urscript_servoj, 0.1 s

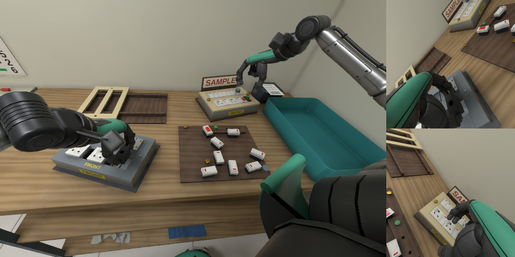R joints 127 106 -98 107 87 -75 2, 416 -516 191, -1 0 -100, 100 -1 -1, 55, tips 15 12 125, 24 82 125, 7 82 125, -10 40 66, -21 39 60. L joints 83 31 -77 117 59 -69 38, 433 -60 92, 0 -1 -100, -67 74 0, 41, tips 15 -19 124, 23 -75 125, 6 -75 125, -10 -43 56, -22 -42 51. Torso joints 229. Base. Head -35 37. Camera 132 -51 435, 56 -46 -68, -57 -82 8
servoj([2.2134, 1.8503, -1.7025, 1.8740, 1.5249, -1.3054, 0.0350]) # right
rq_move(110) # right
set_thumb([0.015, 0.012, 0.125]) # right
set_index([0.024, 0.082, 0.125]) # right
set_middle([0.007, 0.082, 0.125]) # right
set_ring([-0.010, 0.040, 0.066]) # right
set_little([-0.021, 0.039, 0.060]) # right
servoj([1.4547, 0.5457, -1.3525, 2.0384, 1.0331, -1.2068, 0.6552]) # left
rq_move(147) # left
set_thumb([0.015, -0.019, 0.124]) # left
set_index([0.023, -0.075, 0.125]) # left
set_middle([0.006, -0.075, 0.125]) # left
set_ring([-0.010, -0.043, 0.056]) # left
set_little([-0.022, -0.042, 0.051]) # left
set_torso([0.229])
set_base([0.000, 0.000, 0.0000])
set_head([-0.6170, 0.6407])

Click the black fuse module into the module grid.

rq_move(108) # right
set_middle([0.007, 0.082, 0.126]) # right
servoj([1.4476, 0.5526, -1.3545, 2.0433, 1.0327, -1.2031, 0.6555]) # left
rq_move(187) # left
set_thumb([0.016, -0.031, 0.122]) # left
set_index([0.023, -0.069, 0.124]) # left
set_middle([0.006, -0.070, 0.123]) # left
set_ring([-0.010, -0.042, 0.056]) # left
set_little([-0.022, -0.041, 0.052]) # left
